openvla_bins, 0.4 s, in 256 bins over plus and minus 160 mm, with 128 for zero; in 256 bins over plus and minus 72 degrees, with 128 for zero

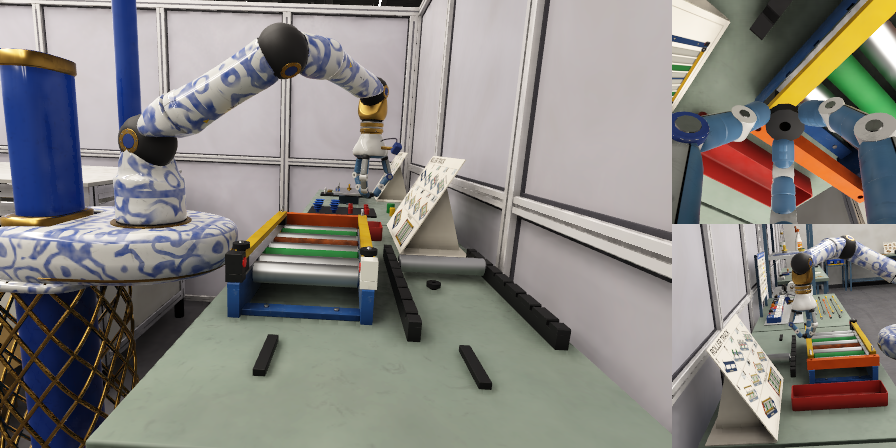R 85 -85 1058, -4 98 20, -99 0 -16, 24, tips 0 -20 145, 18 10 146, -16 9 146. Base. Camera 286, 4 -98 -19

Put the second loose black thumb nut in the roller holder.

149 139 77 126 191 140 16 128 128 128 128 128 128 128 128 128 128 128 128
